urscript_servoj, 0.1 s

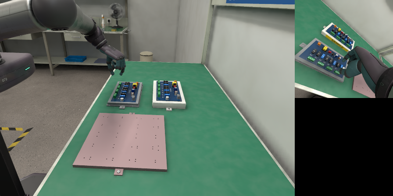R joints 14 79 81 114 61 -85 -76, 460 269 120, 0 0 -100, 100 -1 0, 12, tips 15 28 125, 15 66 125, 6 43 74, -10 40 65, -21 39 59. Torso joints 728. Base. Camera 646 -589 422, -4 89 -45, 100 6 2
servoj([0.2500, 1.3704, 1.4217, 1.9894, 1.0568, -1.4852, -1.3245])
rq_move(223)
set_thumb([0.015, 0.028, 0.125])
set_index([0.015, 0.066, 0.125])
set_middle([0.006, 0.043, 0.074])
set_ring([-0.010, 0.040, 0.065])
set_little([-0.021, 0.039, 0.059])
set_torso([0.728])
set_base([0.000, 0.000, 0.0000])

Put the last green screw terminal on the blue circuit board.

servoj([0.4199, 1.3380, 1.4544, 2.0860, 1.0720, -1.4434, -1.3876])
rq_move(222)
set_ring([-0.010, 0.040, 0.067])
